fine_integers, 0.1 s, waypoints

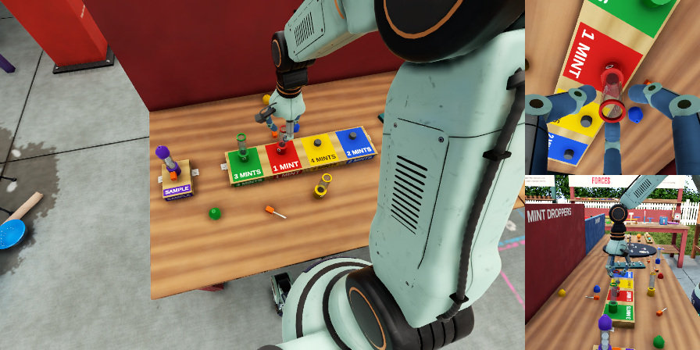R 445 27 140, 0 0 -100, 100 -8 0, 40, tips 0 -28 146, 24 14 147, -24 14 146. Base. Head -14 62. Camera 34 194 685, 45 -11 -88, -24 -97 0
44484,2654,13963,23012,21345,-44,3967,0,-2770,14631,2404,1358,14662,-2442,1407,14630,0,0,0,-2445,10832

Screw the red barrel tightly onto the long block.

44458,2596,13976,18374,25382,-148,2002,0,-1670,14632,1304,758,14662,-1442,807,14630,-5,-55,11,-2421,10835
